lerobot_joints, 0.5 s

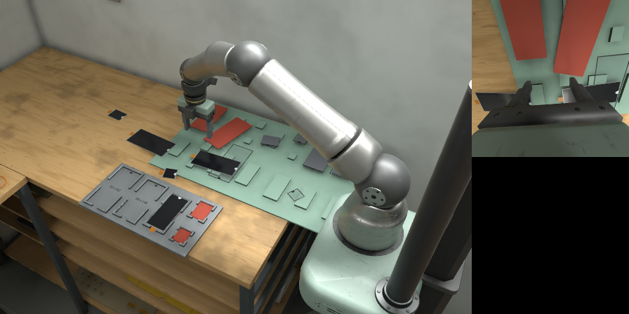R joints 2 57 -27 75 28 54 57, 644 -184 59, 0 0 -100, -100 1 0, 77. Torso joints 590. Base. Camera -19 728 990, 36 -63 -69, -87 -49 -1
{"j1.pos": 1.6, "j2.pos": 57.3, "j3.pos": -26.6, "j4.pos": 75.2, "j5.pos": 27.9, "j6.pos": 54.1, "j7.pos": 56.6, "grip.pos": 70, "t1.pos": 590.2, "forward.pos": 0.0, "left.pos": 0.0, "turn_left.pos": 0.0}

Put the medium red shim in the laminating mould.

{"j1.pos": 14.4, "j2.pos": 68.3, "j3.pos": -26.2, "j4.pos": 50.4, "j5.pos": 26.8, "j6.pos": 65.9, "j7.pos": 54.1, "grip.pos": 70, "t1.pos": 590.2, "forward.pos": 0.0, "left.pos": 0.1, "turn_left.pos": 0.0}
